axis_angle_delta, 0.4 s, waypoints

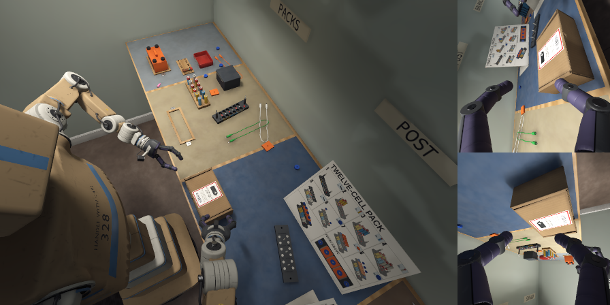R 402 -122 1027, 31 56 -77, -88 47 -1, 60, tips 0 -38 146, 0 38 147. L 343 165 1009, 58 -76 -30, -47 -1 -88, 59, tips 0 38 146, 0 -38 147. Base. Camera 322 -319 1869, 24 44 -86, 90 -44 3

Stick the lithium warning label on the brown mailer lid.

right position: 1.3 -5.2 1.9; rotation: 0.27 -0.09 -0.96 7.5; gripper: 6.0; thumb: 0.0 0.0 0.0; index: 0.0 0.0 0.0
left position: 0.0 0.0 0.0; gripper: 6.0; thumb: 0.0 0.0 0.0; index: 0.0 -0.1 0.0
base: 0.0 0.0 0.0
